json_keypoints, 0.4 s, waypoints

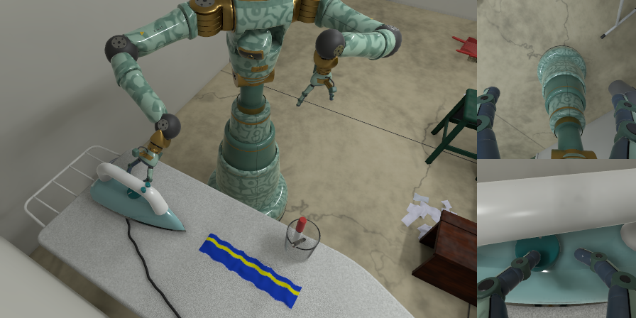R 427 -453 972, 46 -67 -59, -78 -62 10, 26, tips 0 -18 96, 0 19 96. L 356 73 1080, 0 0 -100, 0 -100 0, 83, tips 0 50 96, 0 -49 97. Camera 950 -310 1653, -61 16 -78, 25 97 1
{"right": {"points": [372.4, -372.8, 1042.6, 445.1, -439.1, 970.0, 409.2, -467.4, 974.5], "thumb": [0.0, -17.9, 95.8], "index": [0.0, 19.0, 96.5]}, "left": {"points": [356.1, 72.4, 1199.6, 356.0, 21.0, 1079.6, 355.8, 124.2, 1079.7], "thumb": [0.0, 49.7, 96.4], "index": [0.0, -49.3, 96.7]}}

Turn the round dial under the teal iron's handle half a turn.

{"right": {"points": [384.0, -372.3, 1040.4, 458.1, -437.7, 967.4, 417.0, -469.6, 973.1], "thumb": [0.0, -24.2, 97.8], "index": [0.0, 19.2, 96.5]}, "left": {"points": [356.0, 72.1, 1199.7, 356.0, 20.7, 1079.6, 355.8, 123.9, 1079.7]}}
